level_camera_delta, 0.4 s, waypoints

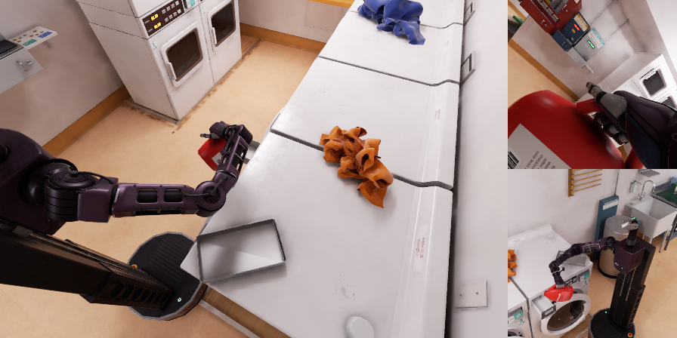R -172 722 633, -22 92 32, -72 -38 59, 0, tips 57 79 67, 19 33 56, 4 31 47, -10 29 45, -24 35 60. Camera 805, -2 84 55, 100 2 0

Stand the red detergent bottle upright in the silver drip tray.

R500496498499500499501t497501500i500500498m500502499r500501498l500500500
